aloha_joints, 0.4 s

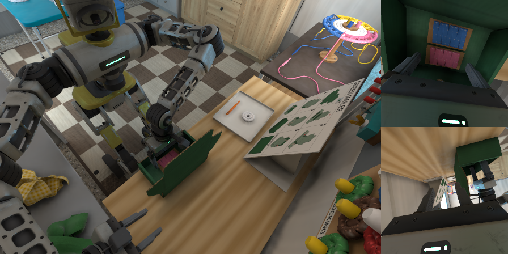R joints 91 45 -94 50 -29 83 -89, 570 -240 145, 4 84 -53, -100 4 -1, 50. L joints 107 4 -112 93 99 -68 82, 422 -46 43, 14 -1 -99, -5 -100 0, 110. Torso joints 270. Base. Camera 676 -243 687, -36 44 -82, 72 69 6
[1.875, 0.064, -1.960, 1.615, 1.729, -1.179, 1.437, 1.00, 1.589, 0.792, -1.645, 0.877, -0.514, 1.441, -1.546, 0.45, 0.270, 0.000, 0.000, 0.000]

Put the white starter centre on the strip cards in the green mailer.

[1.964, 0.177, -1.888, 1.674, 1.802, -1.271, 1.372, 1.00, 1.589, 0.792, -1.645, 0.878, -0.515, 1.440, -1.545, 0.45, 0.270, 0.000, 0.000, 0.000]
